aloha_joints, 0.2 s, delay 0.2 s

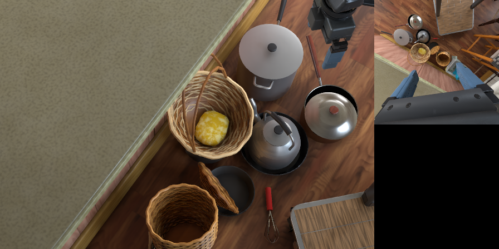R joints 118 103 -54 115 120 -115 8, 466 -347 1172, 0 0 -100, 0 100 0, 94. Torso joints 235. Camera 899 264 2257, -10 -40 -91, -98 20 2
[2.066, 1.794, -0.939, 2.013, 2.089, -2.011, 0.139, 1.00, 0.235]

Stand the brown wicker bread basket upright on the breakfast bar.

[2.065, 1.797, -0.935, 2.011, 2.092, -2.014, 0.140, 1.00, 0.213]
